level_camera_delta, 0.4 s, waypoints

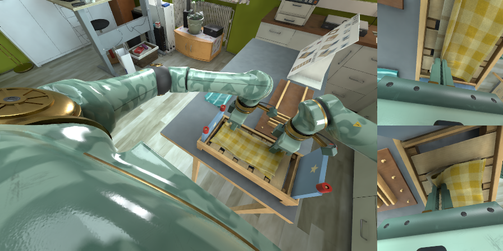R 318 461 205, 0 100 -1, -60 -1 -80, 7. L 187 460 303, -1 100 -1, -59 -1 -81, 2. Base. Head 37 56. Camera 545, 0 83 56, 100 0 0

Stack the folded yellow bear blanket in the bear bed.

R503493505500500499533 L503493505500500500539 B500500500
